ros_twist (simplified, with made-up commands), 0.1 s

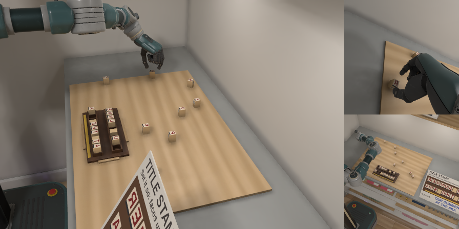R 640 106 63, -1 0 -100, 91 -41 -1, 21, tips 15 22 125, 15 72 126, 7 44 74, -10 40 66, -21 39 59. Base. Camera 390 -1030 643, 23 78 -58, 96 -27 1

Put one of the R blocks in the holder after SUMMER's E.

twist: {linear: {x: -0.001, y: -0.004, z: 0.001}, angular: {x: 0.00, y: 0.00, z: 0.00}}
gripper: {position: 0.021}
thumb: {thumb_x: 0.000, thumb_y: 0.000, thumb_z: 0.000}
index: {index_x: 0.000, index_y: 0.000, index_z: 0.000}
middle: {middle_x: 0.000, middle_y: 0.000, middle_z: 0.000}
ring: {ring_x: 0.000, ring_y: 0.000, ring_z: 0.000}
little: {little_x: 0.000, little_y: 0.000, little_z: 0.000}
cmd_vel: {linear: {x: 0.000, y: 0.000}, angular: {z: 0.00}}
